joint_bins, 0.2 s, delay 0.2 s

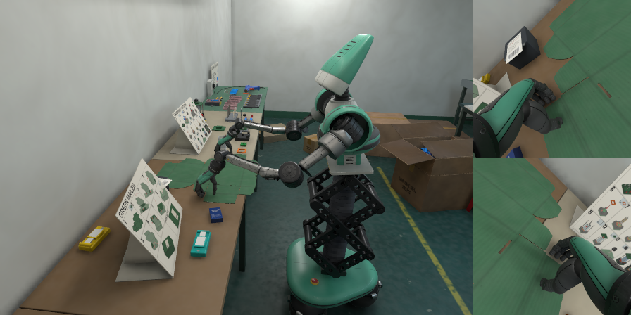R joints 44 21 -19 70 24 -71 9, 642 -262 18, -9 0 -100, 100 1 -9, 56, tips 15 11 124, 21 82 125, 4 82 125, -12 83 122, -28 84 109. L joints 54 23 -40 67 31 -71 25, 644 190 18, -14 -1 -99, -99 -1 14, 40, tips 15 -20 125, 21 -74 125, 4 -75 125, -12 -75 122, -27 -77 109. Torso joints 259. Base. Camera 319 1517 824, 13 -90 -41, -99 -14 0

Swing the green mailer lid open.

112 134 131 152 128 121 134 150 128 128 128 128 128 128 128 128 128 128 128 128 128 128 128 116 138 130 151 128 122 135 105 128 128 128 128 128 128 128 128 128 128 128 128 128 128 128 128 128 128 128
